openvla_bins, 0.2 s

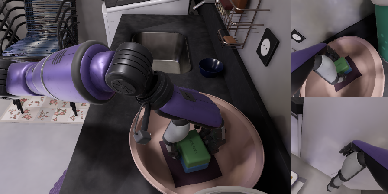R -399 824 109, 1 71 70, 100 4 -5, 168, tips 26 -19 216, 37 182 218, 7 183 220, -22 184 213, -49 181 180. L 139 162 599, 6 76 65, -98 17 -10, 66, tips 26 -37 217, 37 -129 219, 7 -128 219, -22 -128 213, -48 -128 191. Camera 1508, -1 -71 -70

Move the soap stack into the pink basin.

128 128 128 128 128 128 255 128 128 128 128 128 128 128 128 128 128 128 128 128 128 128 128 131 131 128 128 128 78 128 128 128 128 128 128 128 128 128 128 128 128 128 128 128
